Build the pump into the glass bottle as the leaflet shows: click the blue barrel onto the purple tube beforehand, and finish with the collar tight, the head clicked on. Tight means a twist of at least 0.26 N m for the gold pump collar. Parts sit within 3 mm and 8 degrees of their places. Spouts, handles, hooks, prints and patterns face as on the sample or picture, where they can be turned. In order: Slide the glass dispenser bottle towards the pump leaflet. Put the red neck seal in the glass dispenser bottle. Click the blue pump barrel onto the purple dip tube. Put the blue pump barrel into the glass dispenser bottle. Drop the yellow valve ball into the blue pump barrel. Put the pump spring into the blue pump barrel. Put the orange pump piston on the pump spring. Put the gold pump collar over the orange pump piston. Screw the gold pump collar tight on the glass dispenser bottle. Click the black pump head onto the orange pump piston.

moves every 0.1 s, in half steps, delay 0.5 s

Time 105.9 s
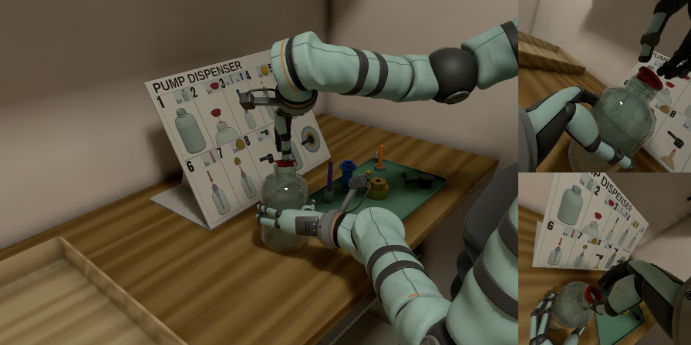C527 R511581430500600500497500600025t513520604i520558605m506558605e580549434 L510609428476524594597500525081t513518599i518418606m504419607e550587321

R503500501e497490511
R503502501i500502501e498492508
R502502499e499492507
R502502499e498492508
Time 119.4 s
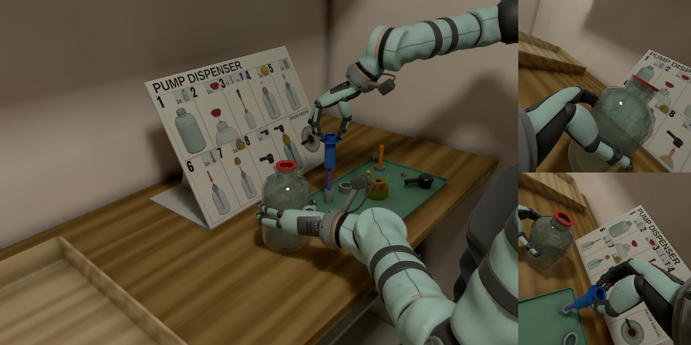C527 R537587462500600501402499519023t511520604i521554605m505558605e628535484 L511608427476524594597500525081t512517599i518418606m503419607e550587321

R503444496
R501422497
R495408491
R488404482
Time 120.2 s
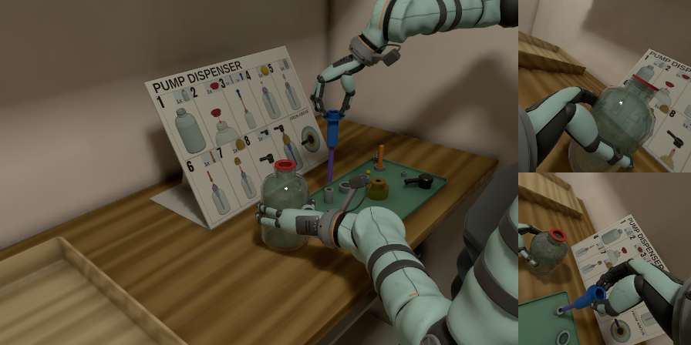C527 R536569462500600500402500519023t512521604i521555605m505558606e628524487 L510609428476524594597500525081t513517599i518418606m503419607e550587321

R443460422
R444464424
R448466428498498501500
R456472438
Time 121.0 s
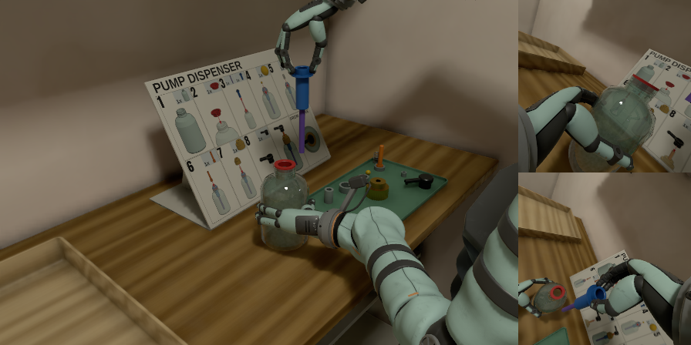C527 R516544436500600500402500518023t512521604i521555605m505558606e598509475 L510609428476524594597500525081t513517599i518418606m503419607e550587321

hold
hold
hold
hold
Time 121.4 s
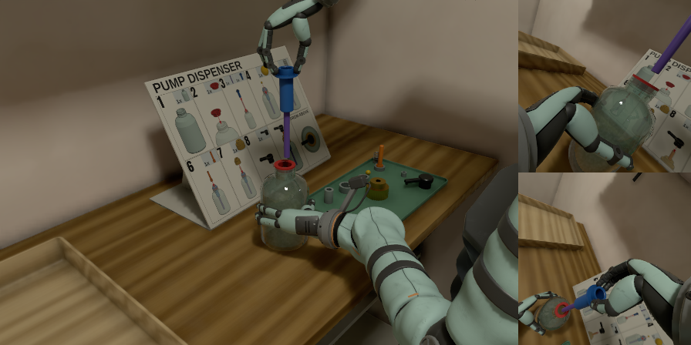C527 R511544429500600500402500518023t512521604i521555605m505558606e593508471 L510609428476524594597500525081t513517599i518418606m503419607e550587321

R503498501
hold
R503496501
hold
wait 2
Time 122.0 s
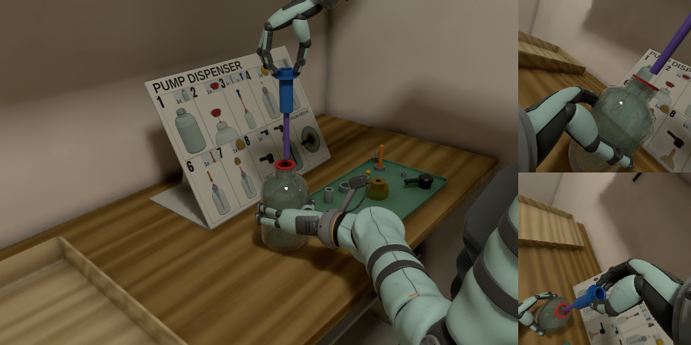C527 R511544429500600500402500518023t512521604i521555605m505558606e593508471 L510609428476524594597500525081t513517599i518418606m503419607e550587321

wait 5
R502508499499500503500
R503522501
R503540501499502503500
R503556501
R502566499
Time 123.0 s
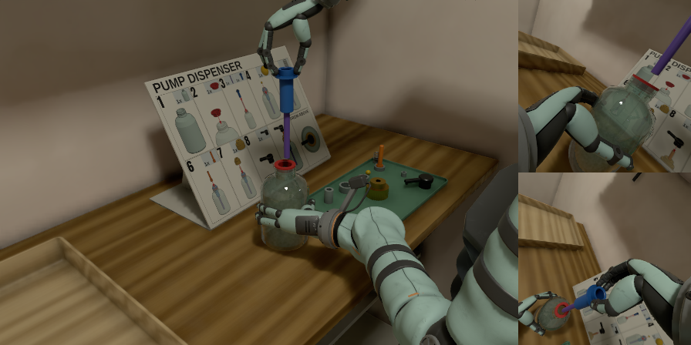C527 R511544430500600500402500518023t512521604i521555605m505558606e593508471 L510609428476524594597500525081t513517599i518418606m503419607e550587321

R500568500t503517495i498491497m500490496
R500558500t502514496i498493498m500491497
R502544499
R503528498
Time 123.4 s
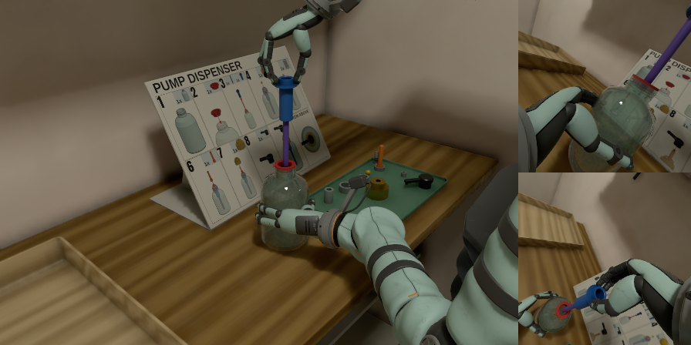C527 R511551430498600499402498519023t512521604i521555605m505558606e594515472 L510609428476524594597500525081t513517599i518418606m503419607e550587321

R503520498
R502520499
R503524501
R502538499
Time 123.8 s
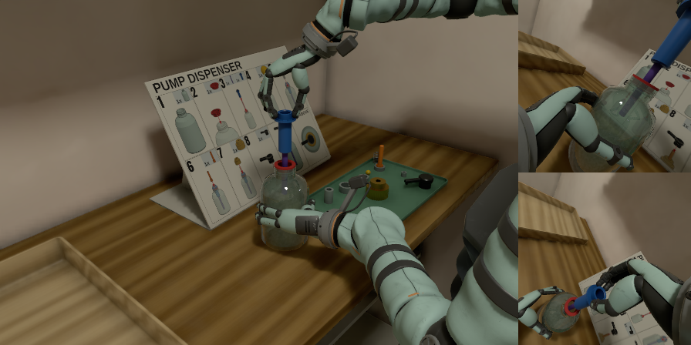C527 R511566430498600499402498519023t512521604i521555605m505558606e595523471 L510609428476524594597500525081t513517599i518418606m503419607e550587321

R502552499
R502546499
R502534499
R502524499
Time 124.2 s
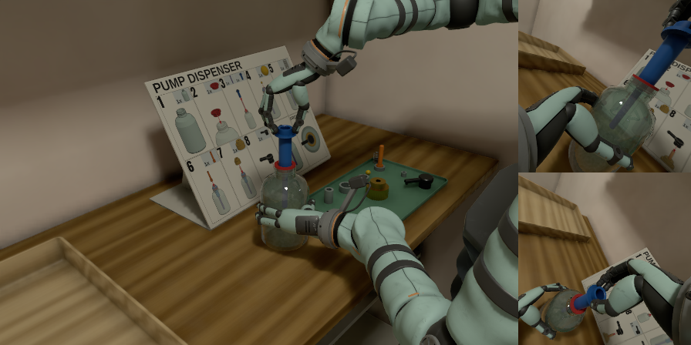C527 R511572430498600499402498519023t512521604i520555606m505558606e595527471 L510609428476524594597500525081t513517599i518418606m503419607e550587321

R502516499
R502506499
Rt502516496
Rt502518495i499492497m500490496
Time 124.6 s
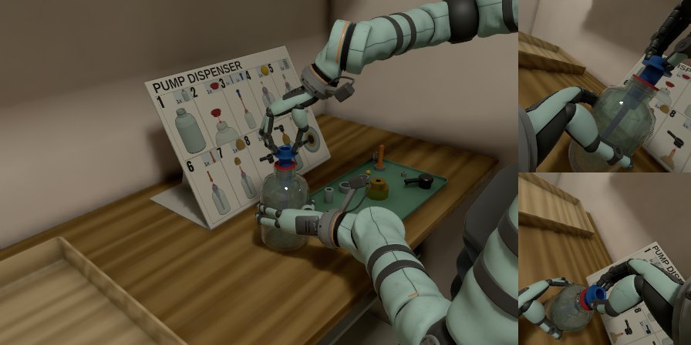C527 R511582430498600499402498519023t512521604i520555606m505558606e596533469 L510609428476524594597500525081t513517599i518418606m503419607e550587321

Rt503520494i498491497m500489496
Ri498490497
Rt502515496i499495498m500493497
Rt501503499i499504500m500501499
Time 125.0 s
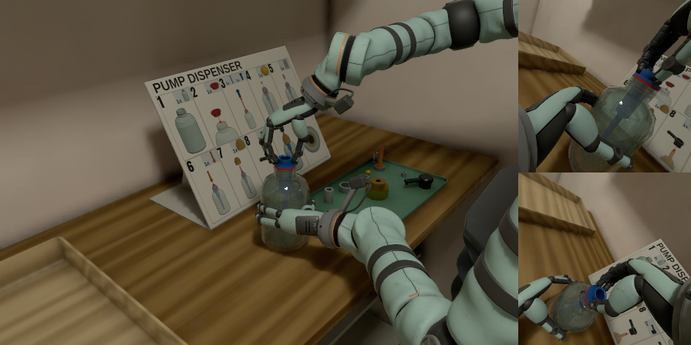C527 R511584430498600499402498519023t512520604i520554605m505558606e596534469 L510609428476524594597500525081t513517599i518418606m503419607e550587321

R503502501t501495500i500510500m500506500
Rt501493500i500511500m500507500
R500500500t501491501i500509500m500507500
R501496497t500491501i500503500m500503500
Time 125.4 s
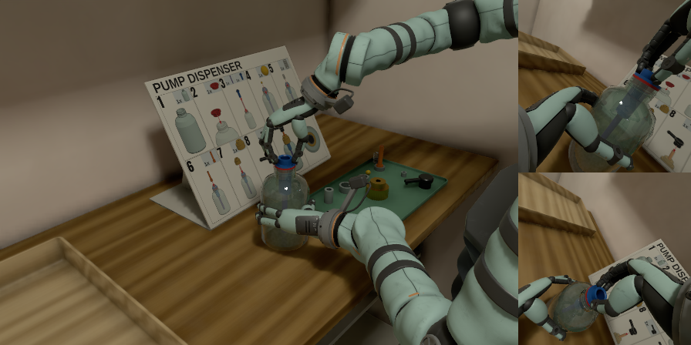C527 R511584430498600499402498519023t512520604i520554605m505558605e596534469 L510609428476524594597500525081t513517599i518418606m503419607e550587321

R503486498t500491501
R505472502m500499500
R515454515t500501500
R528448530500502500500t500503500
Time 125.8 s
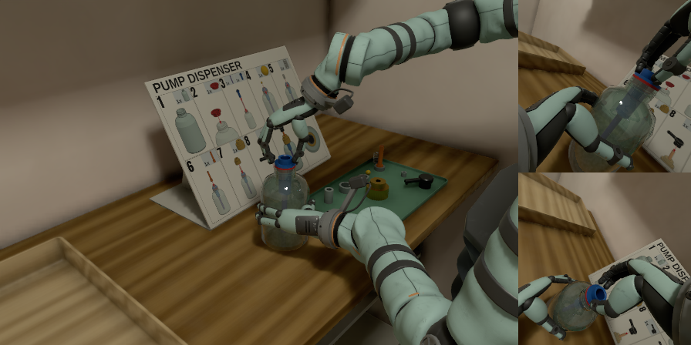C527 R511585431498600499402498519031t513519604i520563605m505563605e596534469 L510609428476524594597500525081t513517599i518418606m503419607e550587321

R543478549500506500500
R556516563500508500500
R560536567499508498500
R559544568501508497500
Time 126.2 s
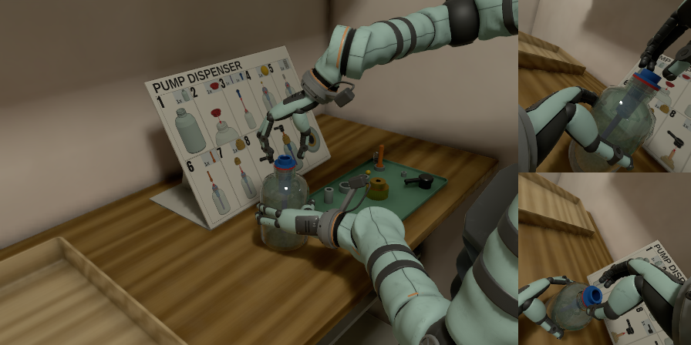C527 R512579432498600499402498519041t513511605i520565605m505565605e597531471 L510609428476524594597500525081t513517599i518418606m504419607e550587321

R558548566502508499500e567512525
R557548565502508499500
R557548565499508498500
R557548565499508498500
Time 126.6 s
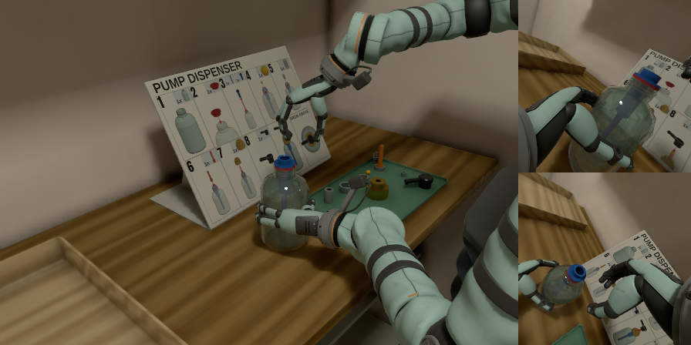C527 R523581445498600499403498524039t513513605i520565605m505565605e610531479 L510609428476524594597500525081t513517599i518418606m504419607e550587321

R557546565502508499500
R557546565502508499500
R557548565500508500500
R557548565500508500500
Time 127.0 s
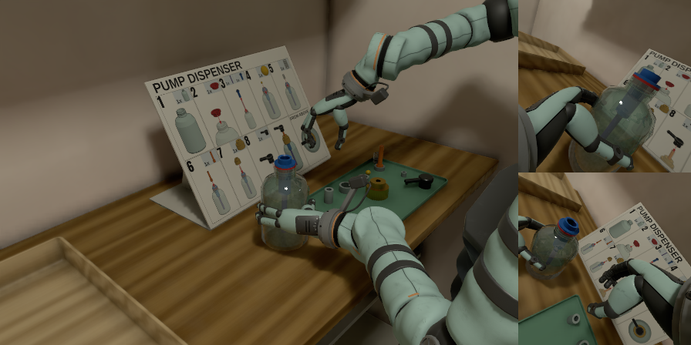C527 R534590458498600500404499529038t513513605i520565605m505565605e622534483 L510609428476524594597500525081t513517599i518418606m504419607e550588321

R557548565502508499500
R556546563502508499500e536498498
R551542559502508499500
R544536551502506499500
